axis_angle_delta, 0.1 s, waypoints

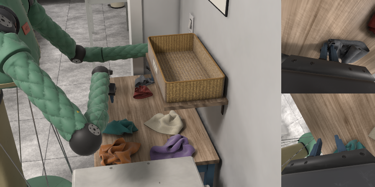R 481 9 901, 9 37 -93, 97 -25 -1, 43. L 789 380 795, -11 -4 -99, -93 -35 12, 8. Base. Camera 495 -1550 1871, 9 85 -52, 99 -12 -3

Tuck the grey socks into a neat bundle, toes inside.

right position: 0.0 0.1 0.0; rotation: -0.70 0.01 -0.71 0.5
left position: -0.3 0.0 0.6; rotation: 0.18 -0.98 -0.10 0.9; gripper: 0.7
base: 0.0 -0.1 0.0
